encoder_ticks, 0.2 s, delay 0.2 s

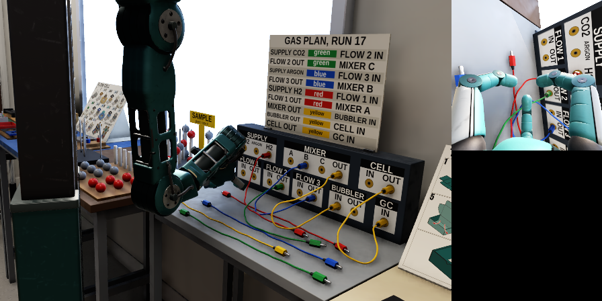R joints -34 -3 118 40 -93 31, 366 323 76, 53 66 -53, 83 -27 48, 36, tips 0 -26 137, 23 13 137, -23 13 137. Torso joints 725. Base. Camera -50 -882 456, 31 93 -22, 95 -31 3
1662,2013,3386,2502,992,2397,36,0,-26,137,23,13,137,-23,13,137,725,0,0,2048

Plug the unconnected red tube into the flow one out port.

1698,2157,3197,2573,816,2252,36,0,-26,137,23,14,137,-23,14,137,725,0,0,2048
